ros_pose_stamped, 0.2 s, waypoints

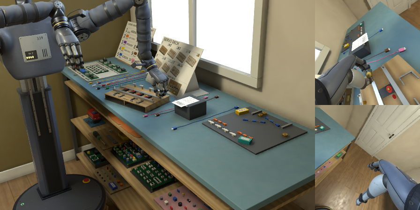R 434 73 1169, 0 0 -100, 100 0 0, 96, tips 15 -12 123, 21 106 124, 4 106 125, -13 107 122, -28 104 102. L 266 549 863, 0 1 -100, -96 -27 0, 12, tips 15 -32 125, 24 -59 125, 5 -60 125, -10 -40 60, -21 -40 55. Base. Camera 1737 -335 1544, -79 47 -40, 53 85 -5
right_pose: {position: {x: 0.4340, y: 0.0728, z: 1.1685}, orientation: {x: -0.707, y: -0.707, z: 0.000, w: 0.000}}
right_gripper: {position: 0.0960}
right_thumb: {thumb_x: 0.0149, thumb_y: -0.0121, thumb_z: 0.1231}
right_index: {index_x: 0.0211, index_y: 0.1057, index_z: 0.1242}
right_middle: {middle_x: 0.0039, middle_y: 0.1063, middle_z: 0.1253}
right_ring: {ring_x: -0.0126, ring_y: 0.1067, ring_z: 0.1216}
right_little: {little_x: -0.0282, little_y: 0.1044, little_z: 0.1022}
left_pose: {position: {x: 0.2660, y: 0.5489, z: 0.8631}, orientation: {x: -0.797, y: 0.605, z: 0.003, w: 0.002}}
left_gripper: {position: 0.0122}
left_thumb: {thumb_x: 0.0152, thumb_y: -0.0323, thumb_z: 0.1247}
left_index: {index_x: 0.0241, index_y: -0.0594, index_z: 0.1253}
left_middle: {middle_x: 0.0054, middle_y: -0.0595, middle_z: 0.1246}
left_ring: {ring_x: -0.0097, ring_y: -0.0403, ring_z: 0.0602}
left_little: {little_x: -0.0209, little_y: -0.0396, little_z: 0.0547}
base: {forward: 0.0000, left: 0.0000, turn_left: 0.000}

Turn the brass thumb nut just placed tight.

right_pose: {position: {x: 0.4352, y: 0.0730, z: 1.1679}, orientation: {x: -0.707, y: -0.707, z: 0.000, w: 0.000}}
right_thumb: {thumb_x: 0.0149, thumb_y: -0.0120, thumb_z: 0.1231}
left_pose: {position: {x: 0.2670, y: 0.5492, z: 0.8638}, orientation: {x: -0.425, y: 0.905, z: 0.003, w: 0.001}}
left_gripper: {position: 0.0008}
left_thumb: {thumb_x: 0.0168, thumb_y: -0.0523, thumb_z: 0.1180}
left_index: {index_x: 0.0221, index_y: -0.0503, index_z: 0.1222}
left_middle: {middle_x: 0.0054, middle_y: -0.0524, middle_z: 0.1217}
left_ring: {ring_x: -0.0097, ring_y: -0.0409, ring_z: 0.0575}
left_little: {little_x: -0.0212, little_y: -0.0411, little_z: 0.0514}
base: {forward: -0.0011, left: 0.0000, turn_left: 0.000}
